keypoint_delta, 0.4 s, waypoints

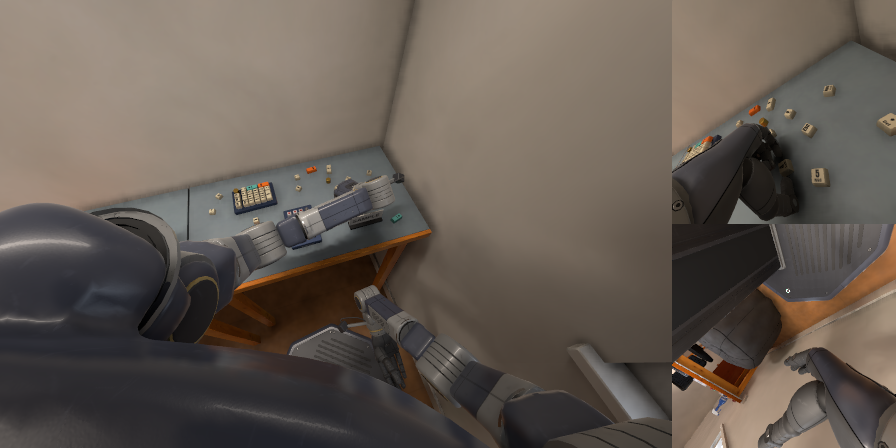R 166 782 -47, 34 -27 -90, 12 96 -24, 96, tips 15 -12 123, 21 106 124, 4 106 125, -13 107 122, -28 104 102. L 49 642 471, -3 100 5, 54 6 -84, 19, tips 16 -23 105, 17 -71 108, 6 -44 74, -10 -40 66, -22 -39 60. Base. Camera 1438, 0 86 52, 100 0 0

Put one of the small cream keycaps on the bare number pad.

R500500501500500500500500499 L502497498494499508503499494t502496501i501509500m500500500r500500500l500500500 B500500500
